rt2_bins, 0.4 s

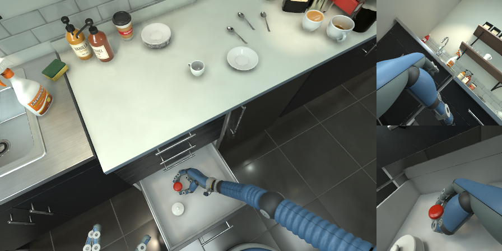R 792 -48 228, 22 74 -64, 96 -29 0, 54, tips 27 32 198, 41 114 200, 11 112 199, -19 69 90. L 682 273 813, 64 -76 -9, -75 -61 -24, 154, tips 26 17 196, 37 -167 198, 7 -168 200, -22 -169 194. Camera 517 62 1714, 35 -27 -90, -64 -77 -2

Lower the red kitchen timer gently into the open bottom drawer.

0 128 127 121 128 128 128 189 128 128 128 128 128 128 128 128 128 128 128 128 128 128 128 128 128 128 0 128 128 128 128 128 128 128 128 128 128 128 128
